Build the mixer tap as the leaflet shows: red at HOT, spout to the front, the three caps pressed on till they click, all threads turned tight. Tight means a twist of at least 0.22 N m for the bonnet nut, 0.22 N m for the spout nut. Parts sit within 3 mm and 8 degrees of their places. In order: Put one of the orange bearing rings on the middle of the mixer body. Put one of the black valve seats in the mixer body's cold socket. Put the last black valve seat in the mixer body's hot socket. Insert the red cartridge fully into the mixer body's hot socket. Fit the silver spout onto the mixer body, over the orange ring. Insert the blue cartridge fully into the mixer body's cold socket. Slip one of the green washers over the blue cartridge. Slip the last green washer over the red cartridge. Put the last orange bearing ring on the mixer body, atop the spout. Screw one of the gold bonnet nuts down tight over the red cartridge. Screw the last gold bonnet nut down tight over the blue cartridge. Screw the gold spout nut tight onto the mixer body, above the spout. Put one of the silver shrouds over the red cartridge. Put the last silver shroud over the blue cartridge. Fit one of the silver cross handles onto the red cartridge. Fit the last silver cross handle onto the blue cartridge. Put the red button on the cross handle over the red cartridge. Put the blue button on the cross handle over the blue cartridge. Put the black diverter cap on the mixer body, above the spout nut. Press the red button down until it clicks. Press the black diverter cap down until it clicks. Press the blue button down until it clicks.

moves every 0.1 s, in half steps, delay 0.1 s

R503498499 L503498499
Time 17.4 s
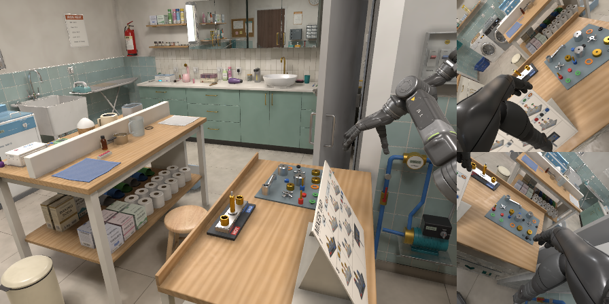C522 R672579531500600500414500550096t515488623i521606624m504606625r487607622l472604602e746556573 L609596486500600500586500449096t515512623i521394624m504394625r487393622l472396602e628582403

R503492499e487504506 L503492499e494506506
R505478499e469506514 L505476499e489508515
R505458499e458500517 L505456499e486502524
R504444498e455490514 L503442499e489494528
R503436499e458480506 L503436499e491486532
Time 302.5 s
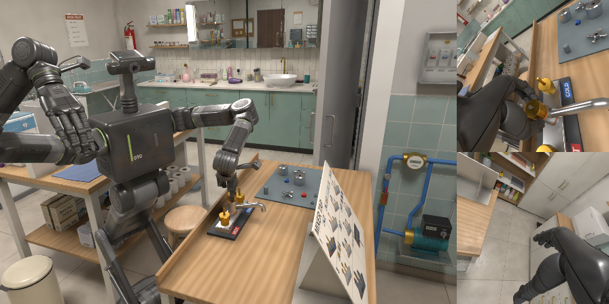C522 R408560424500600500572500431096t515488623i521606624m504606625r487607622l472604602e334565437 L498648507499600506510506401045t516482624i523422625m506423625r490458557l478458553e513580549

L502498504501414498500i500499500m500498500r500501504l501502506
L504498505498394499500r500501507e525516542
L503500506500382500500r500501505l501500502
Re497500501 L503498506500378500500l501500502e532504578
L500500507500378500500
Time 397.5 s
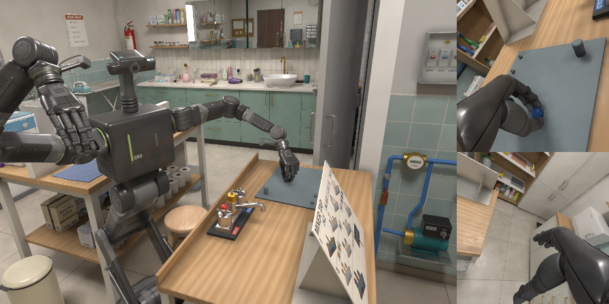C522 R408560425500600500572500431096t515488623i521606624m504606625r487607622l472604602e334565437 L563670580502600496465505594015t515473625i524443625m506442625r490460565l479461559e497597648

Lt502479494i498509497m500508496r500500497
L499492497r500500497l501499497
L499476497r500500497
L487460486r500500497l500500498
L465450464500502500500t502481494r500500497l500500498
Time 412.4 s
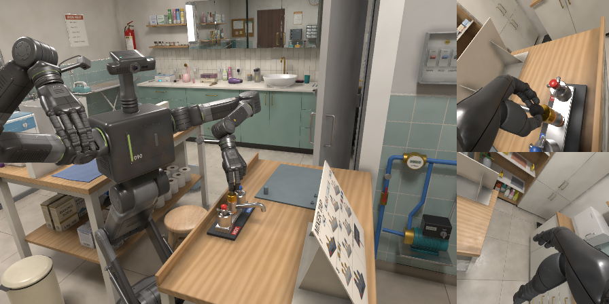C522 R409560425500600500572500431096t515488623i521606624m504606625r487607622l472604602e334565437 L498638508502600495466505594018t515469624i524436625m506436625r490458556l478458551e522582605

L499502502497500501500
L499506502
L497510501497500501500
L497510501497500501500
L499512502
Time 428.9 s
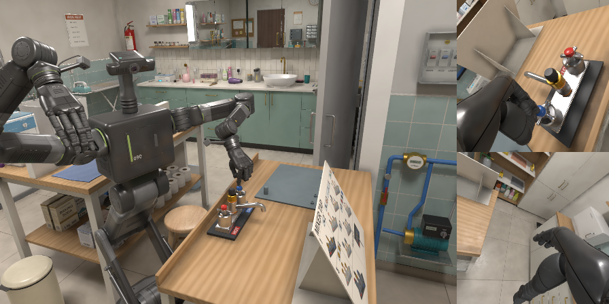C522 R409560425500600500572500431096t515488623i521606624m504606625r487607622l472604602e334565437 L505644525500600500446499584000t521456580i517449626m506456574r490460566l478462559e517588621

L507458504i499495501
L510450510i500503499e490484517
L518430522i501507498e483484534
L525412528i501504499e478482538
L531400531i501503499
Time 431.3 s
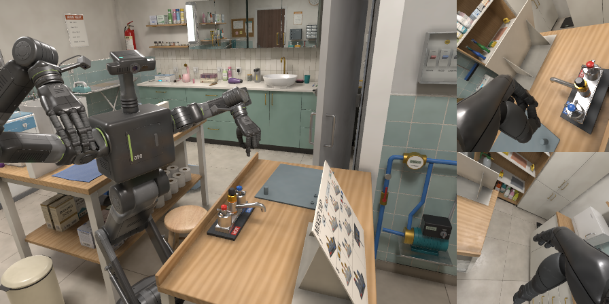C522 R409560425500600500572500431096t515488623i521606624m504606625r487607622l472604602e334565437 L513615534500600500446500584044t517483623i518415629m504435617r489451606l477460589e511583631

Lt498528500i503479495m500460508r499448517l494438515
Lt499511498m500483500r500473501l498463498
Lr500487498l501487495
Lr500493498l501494497
Lm500499500
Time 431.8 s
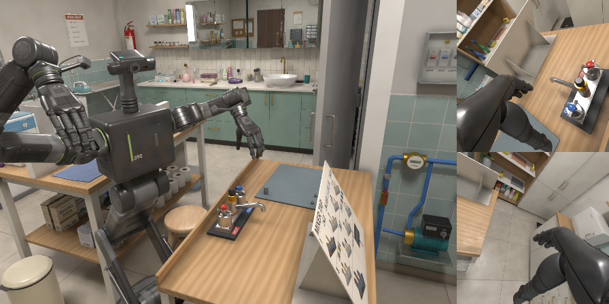C522 R409560425500600500572500431096t515488623i521606624m504606625r487607622l472604602e334565437 L513615534500600500446500584096t515512623i521398625m504394625r488394622l473398604e511583631

hold
hold
hold
hold
hold
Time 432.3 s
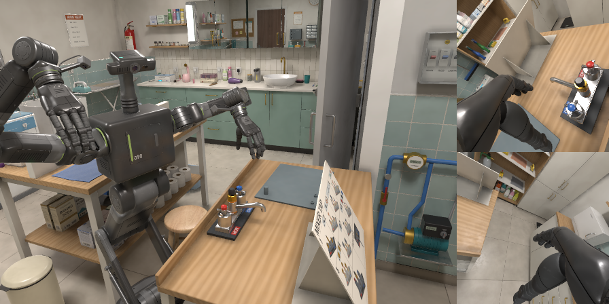C522 R409560425500600500572500431096t515488623i521606624m504606625r487607622l472604602e334565437 L513615534500600500446500584096t515512623i521398625m504394625r488393621l472395602e511583631

hold
hold
hold
hold
hold
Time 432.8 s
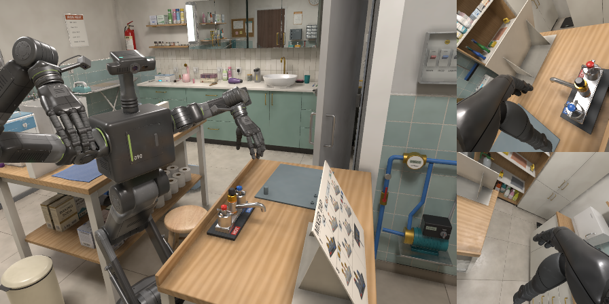C522 R409560425500600500572500431096t515488623i521606624m504606625r487607622l472604602e334565437 L513615534500600500446500584096t515512623i521398625m504394625r488393621l472395602e511583631

done
